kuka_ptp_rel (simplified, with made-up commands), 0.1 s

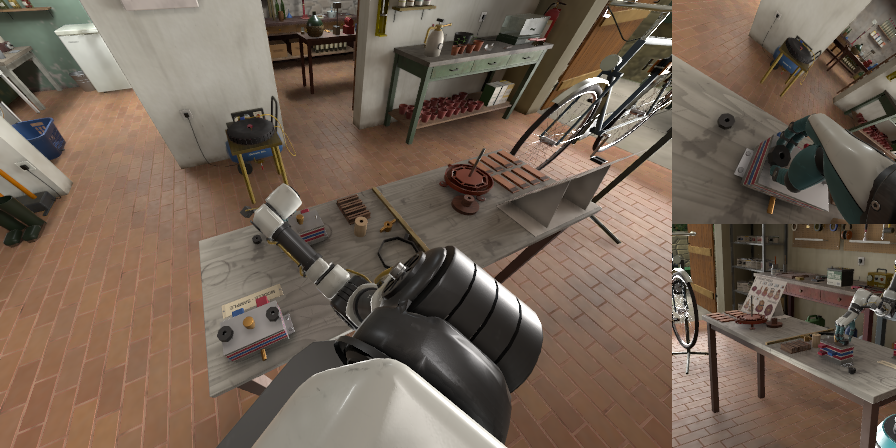R joints 17 12 93 -6 -79 31, 520 -356 121, -1 1 -100, 85 -52 -1, 27, tips 16 26 124, 24 69 125, 5 67 125, -10 43 56, -22 42 51. Torso joints 429. Base. Head -50 49. Camera 43 -65 729, 42 -51 -75, -77 -64 0

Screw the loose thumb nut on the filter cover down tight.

PTP_REL {A1 2.87, A2 -2.06, A3 -4.90, A4 -6.28, A5 -3.92, A6 10.43}
GRIP(12.8)
